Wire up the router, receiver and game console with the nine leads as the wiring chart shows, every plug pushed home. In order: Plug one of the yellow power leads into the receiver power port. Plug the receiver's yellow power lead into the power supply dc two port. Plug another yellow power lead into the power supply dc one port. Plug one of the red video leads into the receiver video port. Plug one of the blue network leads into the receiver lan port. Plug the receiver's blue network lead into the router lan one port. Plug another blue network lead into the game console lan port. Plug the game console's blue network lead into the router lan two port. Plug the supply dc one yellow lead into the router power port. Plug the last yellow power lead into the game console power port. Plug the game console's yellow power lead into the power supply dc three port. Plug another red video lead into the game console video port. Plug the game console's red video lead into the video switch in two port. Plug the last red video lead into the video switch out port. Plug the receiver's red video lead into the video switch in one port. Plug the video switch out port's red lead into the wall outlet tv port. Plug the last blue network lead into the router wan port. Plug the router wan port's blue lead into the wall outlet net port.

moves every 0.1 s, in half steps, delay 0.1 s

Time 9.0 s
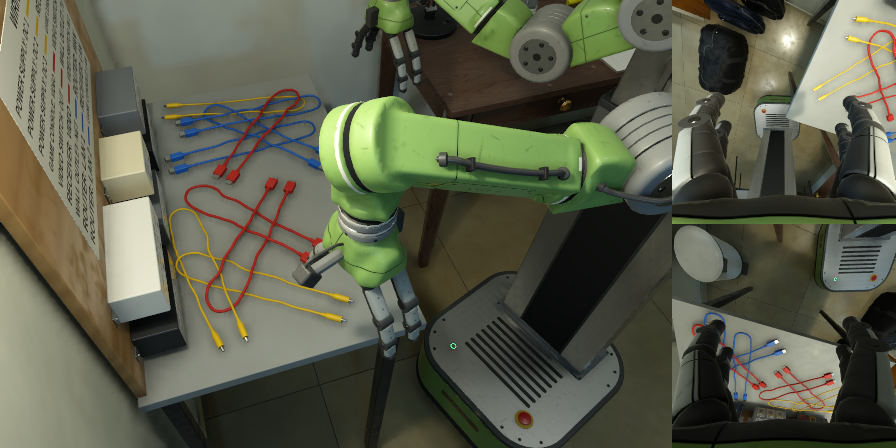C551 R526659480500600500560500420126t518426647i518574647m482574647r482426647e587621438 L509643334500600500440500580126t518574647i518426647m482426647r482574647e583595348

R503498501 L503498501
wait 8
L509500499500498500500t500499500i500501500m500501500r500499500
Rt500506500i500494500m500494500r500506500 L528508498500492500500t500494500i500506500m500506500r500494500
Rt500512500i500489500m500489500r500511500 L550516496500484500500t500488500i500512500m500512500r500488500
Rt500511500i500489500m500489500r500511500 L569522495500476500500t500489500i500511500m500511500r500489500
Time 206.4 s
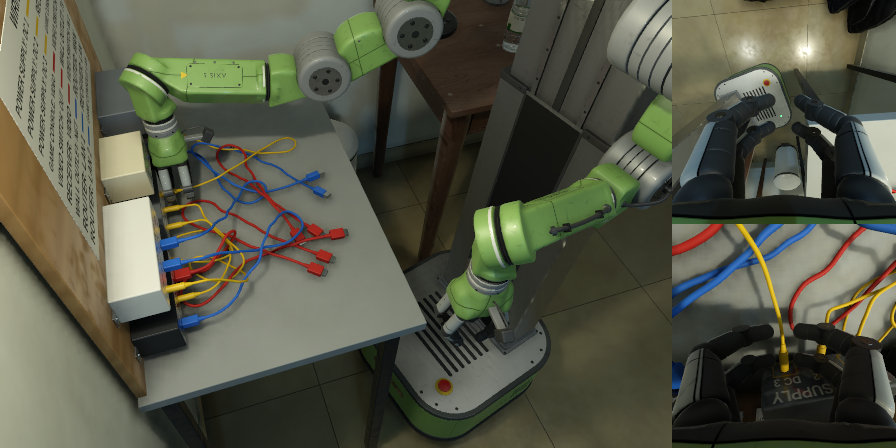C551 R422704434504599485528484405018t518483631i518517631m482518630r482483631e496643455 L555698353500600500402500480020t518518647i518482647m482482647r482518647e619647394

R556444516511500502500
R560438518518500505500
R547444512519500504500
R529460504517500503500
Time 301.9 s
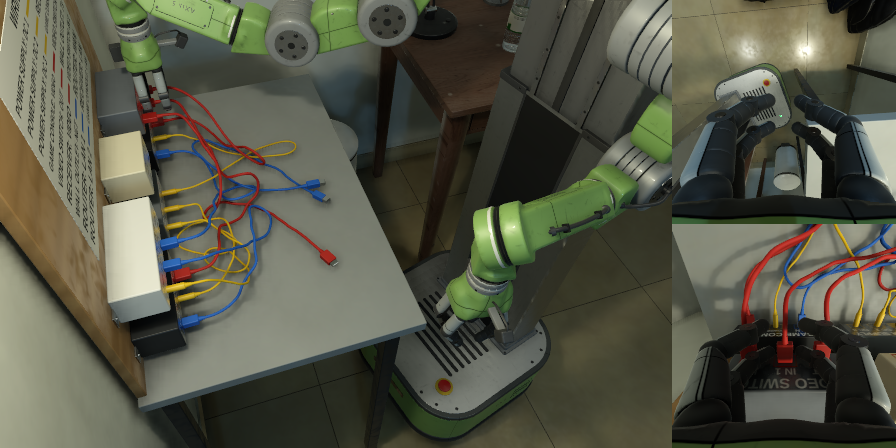C551 R409674471500600501531500405030t518477646i518523646m482522646r482480646e483632466 L555698353500600500402500480020t518518647i518482647m482482647r482518647e619648394

R507488503t500501500
R515476504r500495501
R532464508m500499500r500499501
R551462497500490500500r500502500
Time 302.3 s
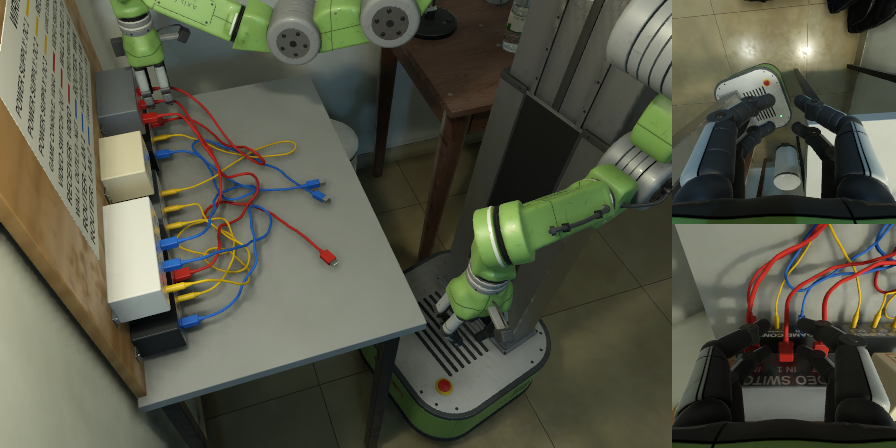C551 R412670473500600501531501405028t518478646i518522646m482522647r482475647e485631467 L555698353500600500402500480020t518518647i518482647m482482647r482518647e619648394

R568470479500472500500
R572482450500452500500
R567492417499432498500
R558498396501420497500
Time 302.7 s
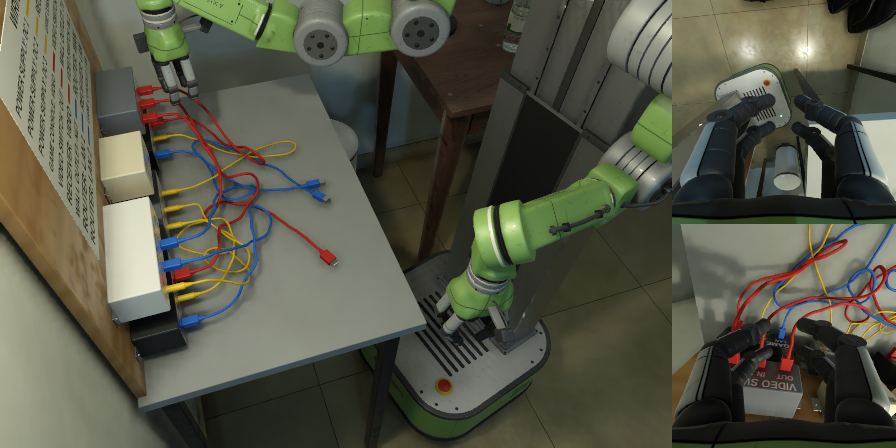C551 R426665463499600500560501420028t518478646i518522646m482522647r482478647e499631463 L555698353500600500402500480020t518518647i518482647m482482647r482518647e619648394

R551504385501416497500
R551510385499418498500
R554516390499422498500
R558516392499426498500
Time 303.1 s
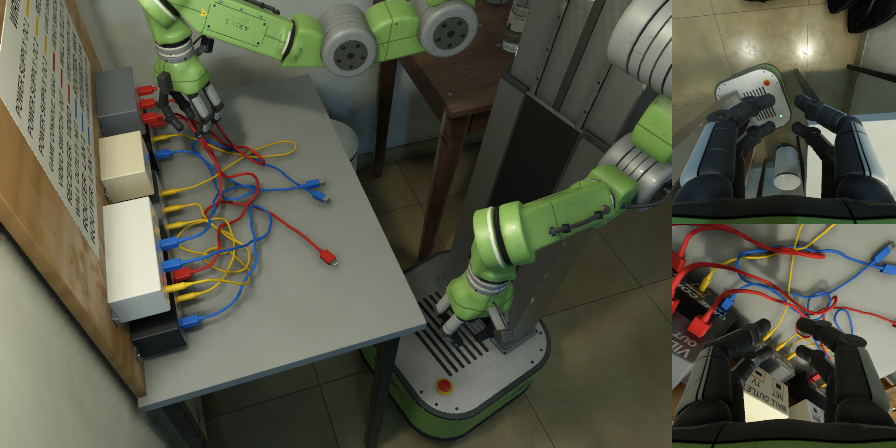C551 R436667441500600501593501463028t518478646i518522646m482522647r482478647e506631456 L555698353500600500402500480020t518518647i518482647m482482647r482518647e619648393

R558512392499430498500
R557504395499434498500
R558494399497436499500
R570494417497440499500
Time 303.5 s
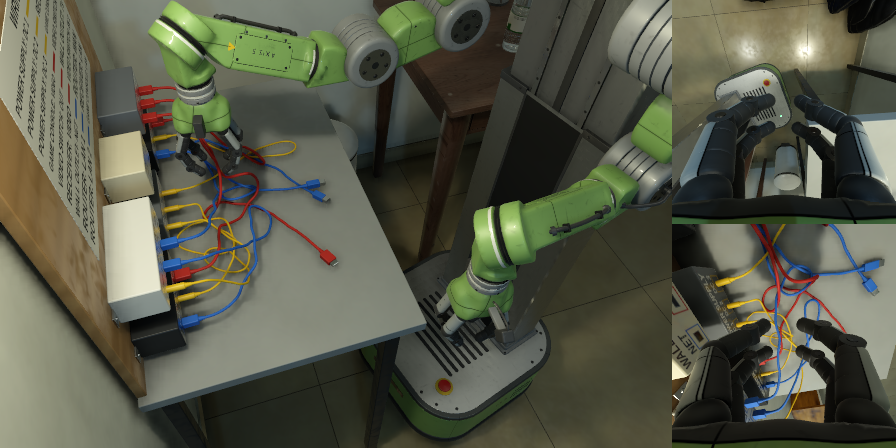C551 R450669415500600501598500520028t518478646i518522646m482522647r482478647e515631448 L555698353500600500402500480020t518518647i518482647m482482647r482518647e619648393

R591504445499448498500
R604522469499456498500
R610540485499460498500e577524533
R606556490499466498500e573532538
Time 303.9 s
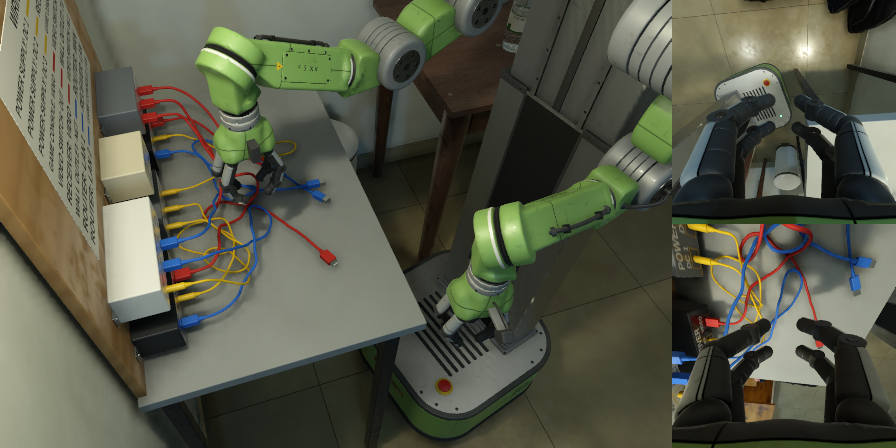C551 R471673406500600501584500554028t518478646i518522646m482522647r482478647e529634451 L555698353500600500402500480020t518518647i518482647m482482647r482518647e619648394

R598566485499472498500
R586576481499478498500
R568584479500486500500
R548578482e522530519
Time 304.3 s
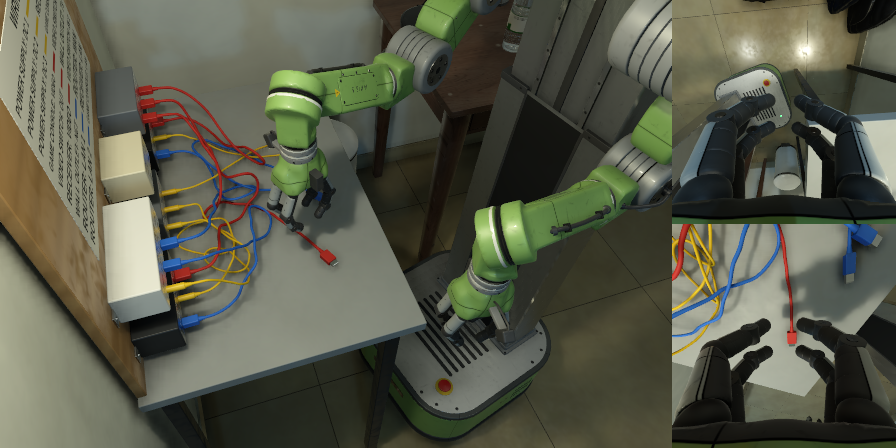C551 R488687403500600500574500567028t518478646i518522646m482522647r482478647e538641457 L555698353499600500402499480020t518518647i518482647m482482647r482518647e619648393

R531558489499498498500e513520513 Le500496500
R518534495
hold
hold
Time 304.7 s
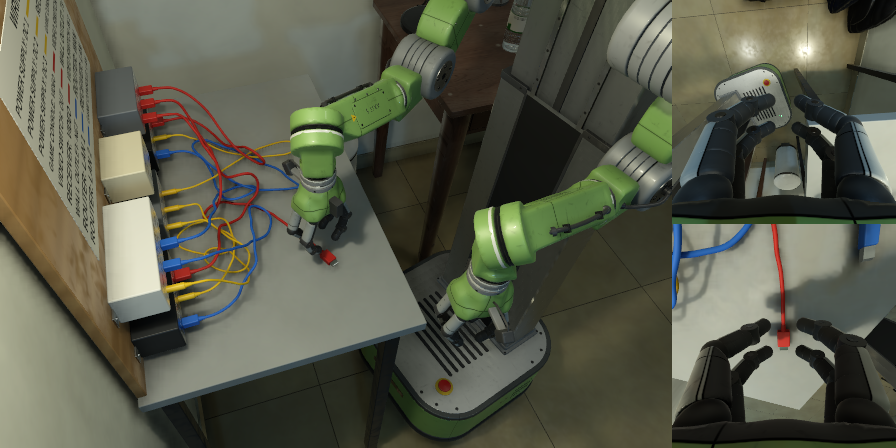C551 R494698400500600500573500568028t518478646i518522646m482522647r482478647e542647460 L555698353499600500402500480020t518518647i518482647m482482647r482518647e619648393

hold
hold
R498508501500502500500
R498516501
R499526503
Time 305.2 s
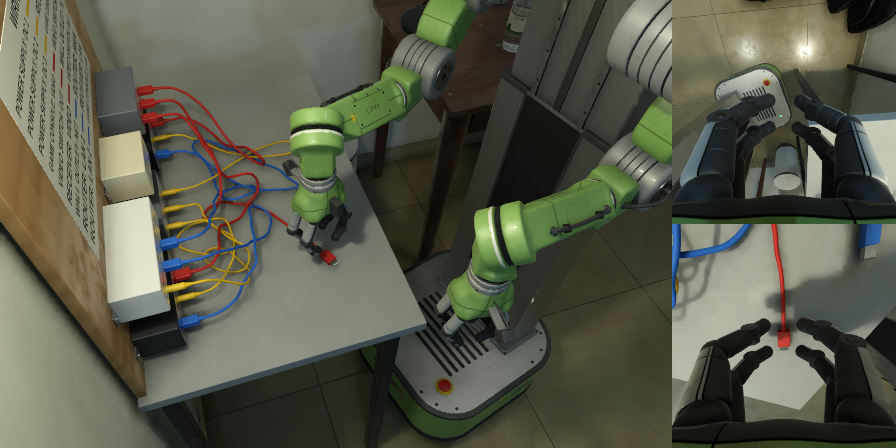C551 R494699401500600500574500568028t518478646i518522646m482522647r482478647e542647460 L555698353499600500402500480020t518518647i518482647m482482647r482518647e619648393

R499532503500502500500
R499532503
R500526500
R500518500
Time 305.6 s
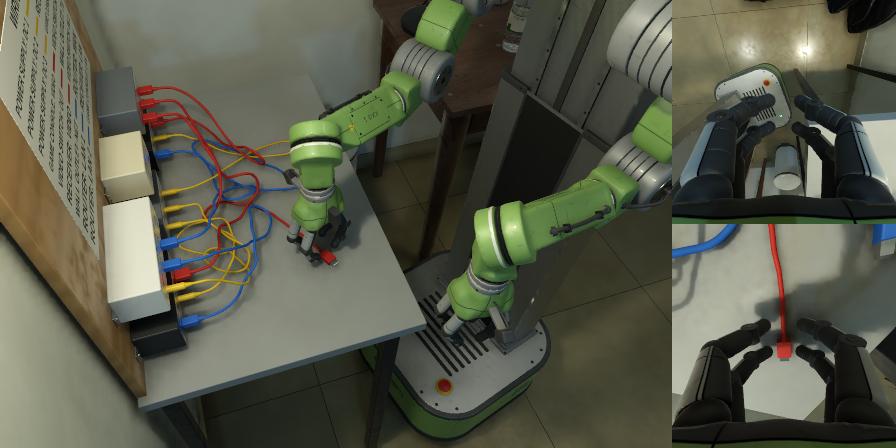C551 R493705401500600500574499567028t518478646i518522646m482522647r482478647e542649460 L555698353499600500402500480020t518518647i518482647m482482647r482518647e619648393

R501512502
R501506502
hold
hold
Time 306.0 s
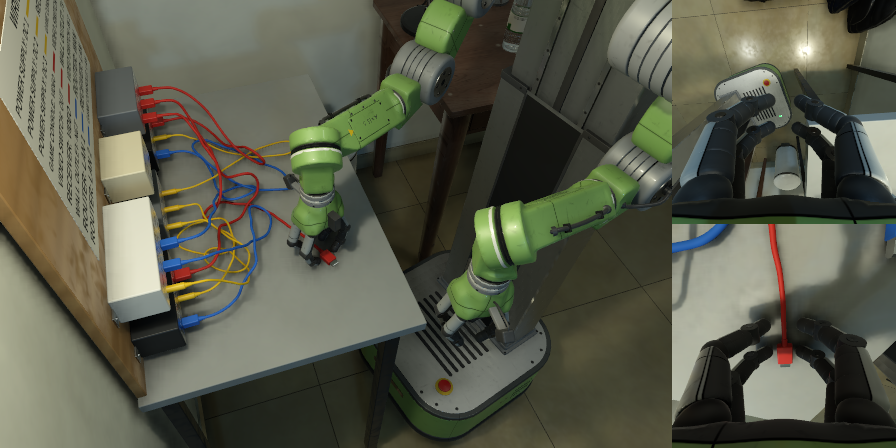C551 R493707401500600500574500567028t518478646i518522646m482522646r482478646e542650460 L555698353499600500402499480020t518518647i518482647m482482647r482518647e619648393

Rt500502500i500498500m500498500r500502500
Rt500504500i500496500m500495500r500505500
Rt500504500
Rt500504500i500496500
Rt500504500i500496500m500496500r500504500
